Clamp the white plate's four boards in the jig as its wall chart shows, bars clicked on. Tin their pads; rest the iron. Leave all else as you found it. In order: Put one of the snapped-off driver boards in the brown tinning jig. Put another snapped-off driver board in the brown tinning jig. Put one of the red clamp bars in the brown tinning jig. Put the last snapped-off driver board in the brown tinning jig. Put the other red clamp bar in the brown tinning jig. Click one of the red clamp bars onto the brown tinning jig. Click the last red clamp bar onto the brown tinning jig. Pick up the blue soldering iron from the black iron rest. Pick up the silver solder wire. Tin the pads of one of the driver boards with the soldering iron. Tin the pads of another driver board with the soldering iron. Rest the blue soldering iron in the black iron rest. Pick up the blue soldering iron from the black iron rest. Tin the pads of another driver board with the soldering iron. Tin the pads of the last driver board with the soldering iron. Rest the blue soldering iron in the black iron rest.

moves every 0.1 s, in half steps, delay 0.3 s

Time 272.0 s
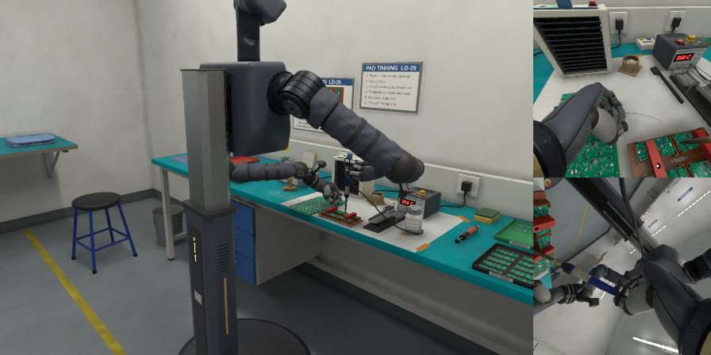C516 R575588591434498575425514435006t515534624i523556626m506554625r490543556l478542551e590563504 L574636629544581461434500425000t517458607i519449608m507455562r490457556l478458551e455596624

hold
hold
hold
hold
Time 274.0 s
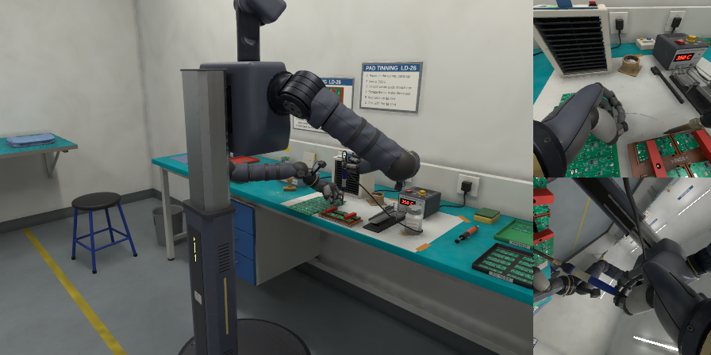C516 R573583599434498575425514435006t516534624i523556626m506554625r490543556l478542551e591563510 L574636629544581461434500425000t517458607i519449608m507455562r490457556l478458551e455596624

Rt501514495m500495498
hold
hold
hold
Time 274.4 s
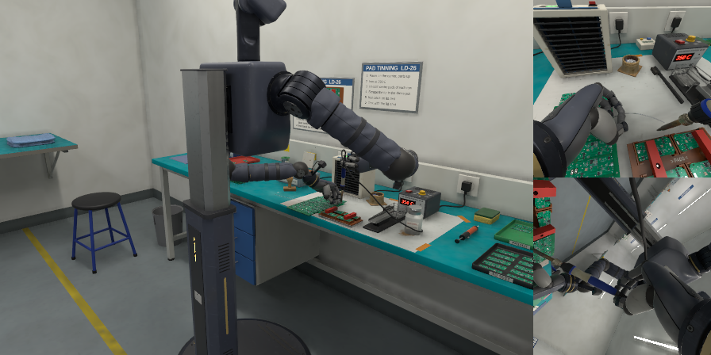C516 R573583601434498575425514435006t516534624i523556626m506554625r490543556l478542551e591563512 L574636629544581461434500425000t517458607i519449608m507455562r490457556l478458551e455596624

R503500499
R521500499
R538498500
R532498499
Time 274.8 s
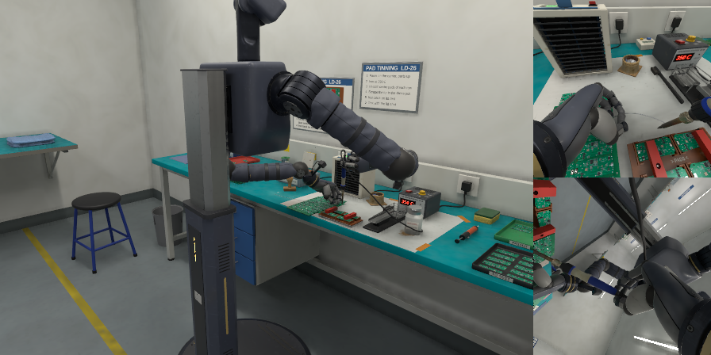C516 R573583601434498575425514435006t515534624i524556626m507555625r490543556l478542551e591563512 L574636629544581461434500425000t517458607i519449608m507455562r490457556l478458551e455596624

hold
hold
Ri499492497
hold
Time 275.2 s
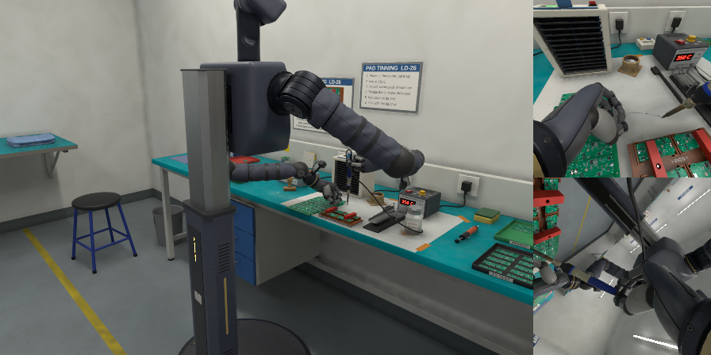C516 R579583601434498575425514435006t515534624i524556626m507555625r490543556l478542551e592562514 L574636629544581461434500425000t517458607i519449608m507455562r490457556l478458551e455596624

hold
hold
R497500501
R491500500
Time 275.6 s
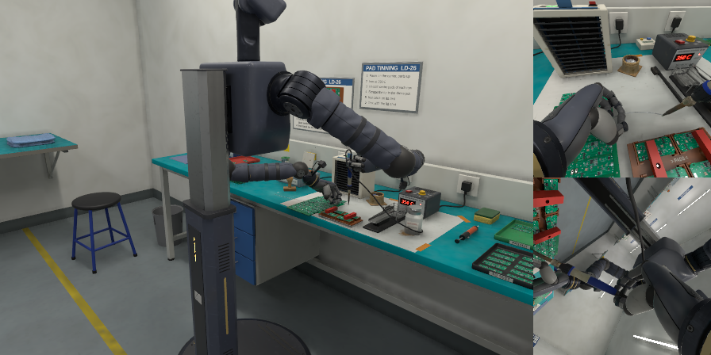C516 R578583601434498575425514435006t515534624i524556625m507555625r490543556l478542551e592562514 L574636629544581461434500425000t517458607i519449608m507455562r490457556l478458551e455596624

R482500500e501498489
R474500493
R468498483
R472500467
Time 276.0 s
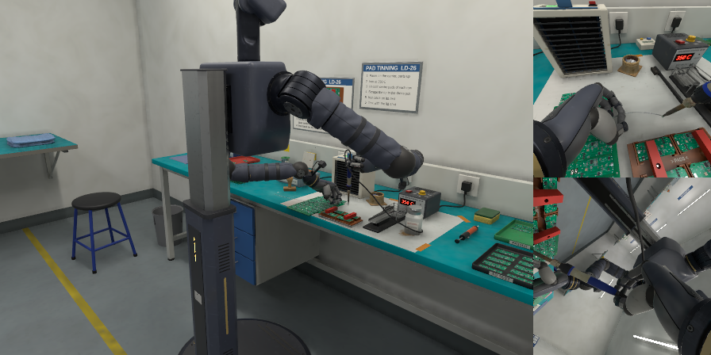C516 R577583601434498575425514435006t515534624i524556625m507555625r490543556l478542551e592562514 L574636629544581461434500425000t517458607i519449608m507455562r490457556l478458551e455596624

R479500453
R482502448
R484502449
R486504454
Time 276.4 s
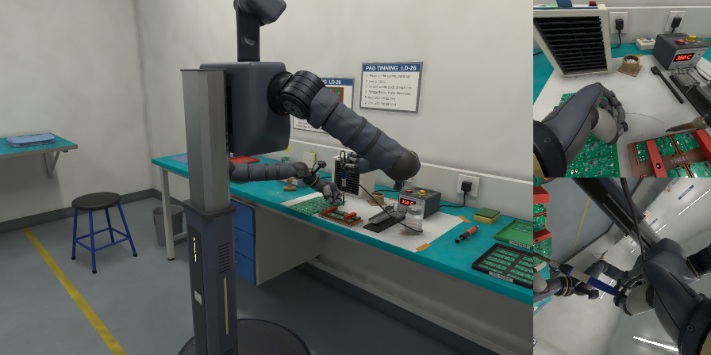C516 R572583596434498576425514435006t515534624i524556625m507555625r490543556l478542551e591562508 L574636629544581461434500425000t517458607i519449608m507455562r490457556l478458551e455596624

R486506461
R492514476
R498520490
R500514500
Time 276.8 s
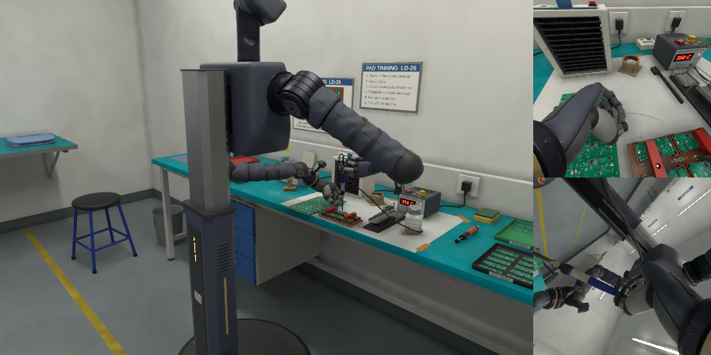C516 R568584586435498576425514435006t515534624i524556625m507555625r490543556l478542551e590561497 L574636629544581461434500425000t517458607i519449608m507455562r490457556l478458551e455596624

hold
hold
R498500499
hold
